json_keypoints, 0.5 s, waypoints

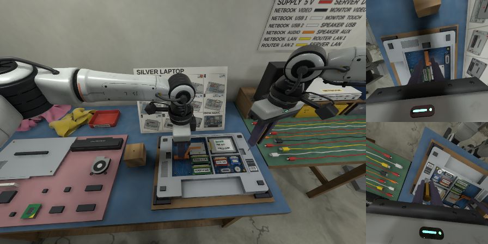R 428 -248 965, 0 0 -100, -35 94 0, 17. L 431 7 902, -1 1 -100, 100 6 -1, 26. Base. Head 0 45. Camera 151 -1 1332, 71 0 -71, 0 -100 0
{"right": {"points": [428.0, -248.5, 1084.9, 434.7, -265.2, 964.8, 421.8, -230.6, 965.0]}, "left": {"points": [431.5, 5.9, 1022.4, 453.7, 8.0, 902.2, 407.8, 5.1, 902.5]}, "base": [0.0, 0.0, 0.000], "head": [-0.001, 0.785]}

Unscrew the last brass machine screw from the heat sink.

{"right": {"points": [407.1, -299.7, 1085.1, 398.9, -306.1, 965.1, 413.6, -292.4, 965.1]}, "left": {"points": [431.8, 6.7, 1018.4, 454.4, 8.1, 898.4, 409.0, 5.2, 898.4]}}
